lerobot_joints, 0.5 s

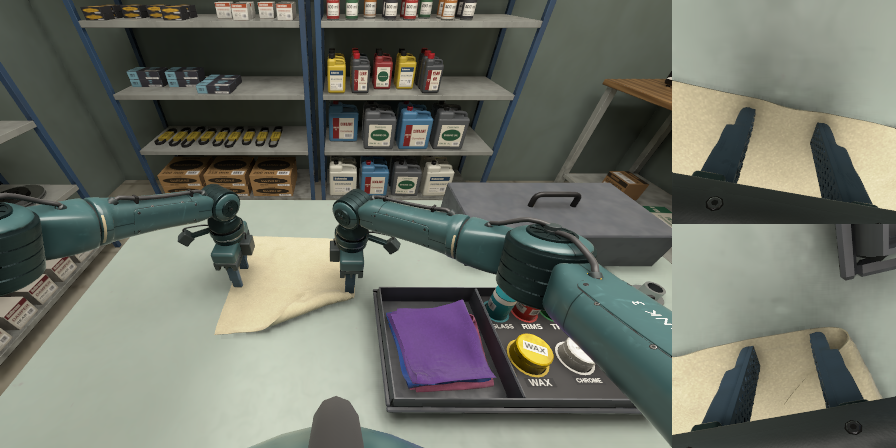R joints 72 7 -91 56 77 -77 -39, 548 -31 14, 1 1 -100, -100 0 -1, 42. L joints 81 29 -108 63 93 -67 -56, 567 229 14, 0 1 -100, 100 -1 0, 46. Torso joints 429. Base. Head 0 40. Camera 114 0 547, 77 0 -64, 0 -100 0
{"right_j1.pos": 72.1, "right_j2.pos": 6.7, "right_j3.pos": -90.5, "right_j4.pos": 55.5, "right_j5.pos": 76.6, "right_j6.pos": -77.4, "right_j7.pos": -39.5, "right_grip.pos": 38, "left_j1.pos": 81.5, "left_j2.pos": 29.3, "left_j3.pos": -107.7, "left_j4.pos": 62.7, "left_j5.pos": 92.7, "left_j6.pos": -67.5, "left_j7.pos": -56.4, "left_grip.pos": 42, "t1.pos": 429.0, "forward.pos": 0.0, "left.pos": 0.0, "turn_left.pos": 0.0, "pan.pos": 0.0, "tilt.pos": 39.9}

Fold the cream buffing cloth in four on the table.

{"right_j1.pos": 72.0, "right_j2.pos": 6.6, "right_j3.pos": -90.6, "right_j4.pos": 55.3, "right_j5.pos": 76.5, "right_j6.pos": -77.3, "right_j7.pos": -39.5, "right_grip.pos": 29, "left_j1.pos": 81.3, "left_j2.pos": 29.3, "left_j3.pos": -107.7, "left_j4.pos": 62.5, "left_j5.pos": 92.7, "left_j6.pos": -67.3, "left_j7.pos": -56.6, "left_grip.pos": 35, "t1.pos": 428.7, "forward.pos": 0.0, "left.pos": 0.0, "turn_left.pos": 0.0, "pan.pos": 0.0, "tilt.pos": 40.0}
